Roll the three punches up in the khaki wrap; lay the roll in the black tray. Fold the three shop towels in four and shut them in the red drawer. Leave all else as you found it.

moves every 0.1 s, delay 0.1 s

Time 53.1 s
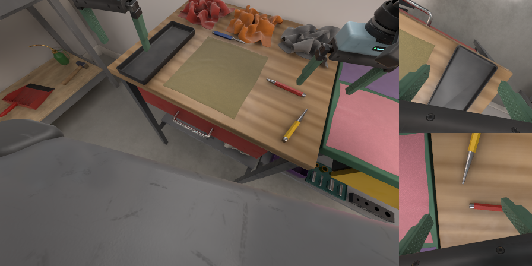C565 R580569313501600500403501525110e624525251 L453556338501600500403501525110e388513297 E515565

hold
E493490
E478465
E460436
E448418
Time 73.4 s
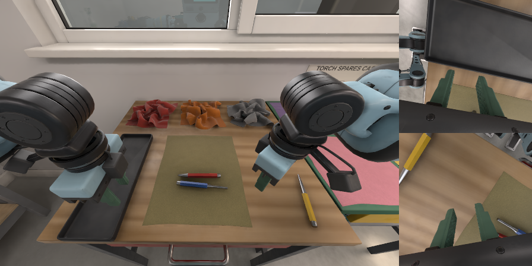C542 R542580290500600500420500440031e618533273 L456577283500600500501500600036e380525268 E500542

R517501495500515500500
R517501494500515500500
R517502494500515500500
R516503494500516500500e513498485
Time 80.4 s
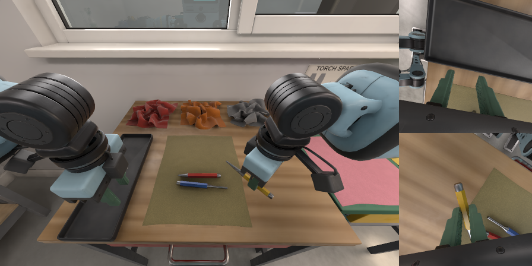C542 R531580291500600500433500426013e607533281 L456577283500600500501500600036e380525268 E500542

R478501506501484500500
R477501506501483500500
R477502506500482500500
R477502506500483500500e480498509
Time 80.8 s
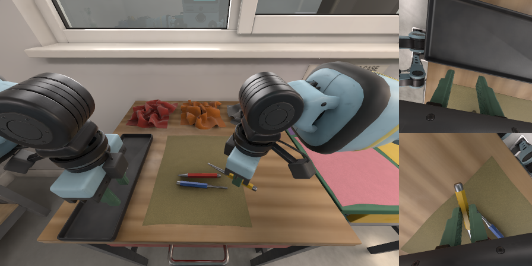C542 R521581294500600500454500411013e597534286 L456577283500600500501500600036e380525268 E500542

R478502506500483501500
R479502506501484501500
R481504506501486500500
R482503505500487500500
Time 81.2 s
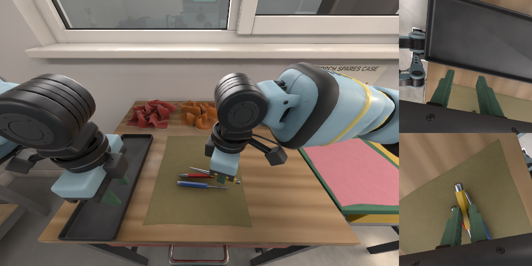C542 R513582296500600500474500403013e588534290 L456577283500600500501500600036e380525268 E500542

R485503504500489500500
R487503504500491500500
R491504503500493500500
R494504502500496500500
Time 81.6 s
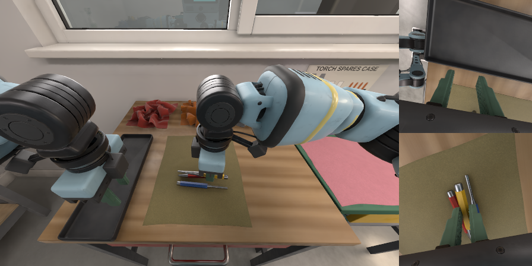C542 R506584298500600500491500400013e583536291 L456577283500600500501500600036e380525268 E500542

R496504501500498500500
R497505500
R498506500500499500500
R499506500
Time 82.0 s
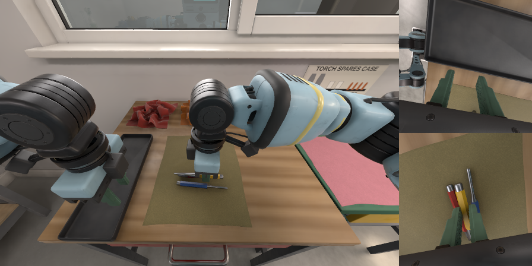C542 R505586298500600500493500400013e581537292 L456577283500600500501500600036e380525268 E500542

R499505501
R499504500
R500502500500499500500
hold
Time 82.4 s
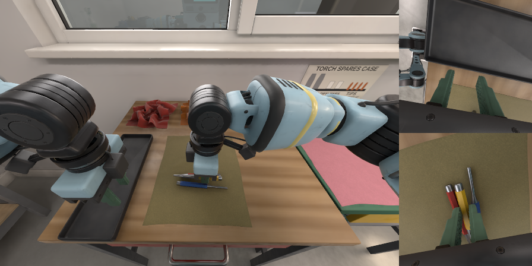C542 R505588298500600500494500400013e581538292 L456577283500600500501500600036e380525268 E500542

hold
hold
R500500500500500500508
hold
R500500500500500500510
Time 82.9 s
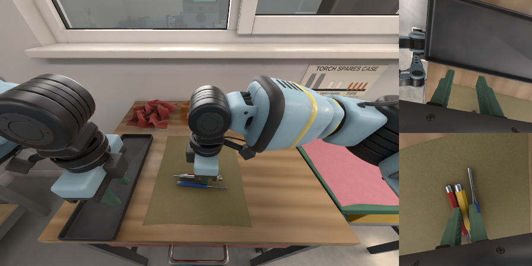C542 R505588298500600500494500400013e581538292 L456577283500600500501500600036e380525268 E500542

R500500500500500500509
hold
hold
hold
